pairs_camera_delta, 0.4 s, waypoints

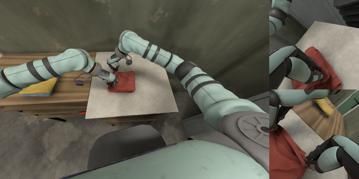R -119 -121 547, 1 47 88, -100 -1 1, 0, tips 13 31 105, 19 42 105, 4 41 105. L -120 -21 495, 1 47 88, -100 -1 2, 0, tips 13 -30 105, 18 -42 105, 2 -39 106. Base. Head -14 52. Camera 485, 4 -47 -88

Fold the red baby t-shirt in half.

R: position x=-1 y=+3 z=+7 rotation rx=+0.1 ry=+0.0 rz=+0.1 thumb thumb_x=+2 thumb_y=+22 thumb_z=-10 index index_x=-4 index_y=-14 index_z=-6 middle middle_x=+0 middle_y=-7 middle_z=-4 | L: position x=-2 y=+3 z=+6 rotation rx=+0.0 ry=-0.1 rz=+0.1 thumb thumb_x=+2 thumb_y=-23 thumb_z=-9 index index_x=-2 index_y=+14 index_z=-7 middle middle_x=+2 middle_y=+8 middle_z=-4 | base forward=+0 left=+0 turn_left=+0.0 | head pan=+0.0 tilt=-0.1
